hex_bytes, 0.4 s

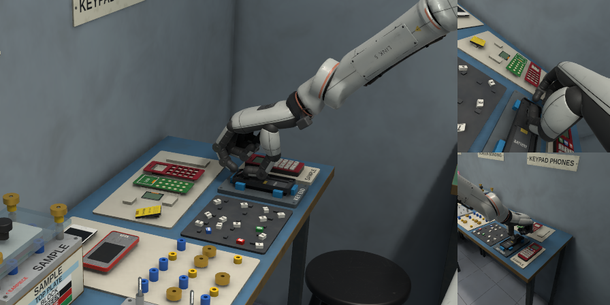R 57 678 1513, -17 98 7, -92 -18 35, 0, tips 25 53 152, 25 86 157, 9 62 106, -14 58 93, -30 55 84. Base. Camera 705, 2 38 92, 100 -5 0

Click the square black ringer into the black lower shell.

7FF7EF7F7800800800E3D7F674B8247FA8437FA800800800800800800800800800800800800
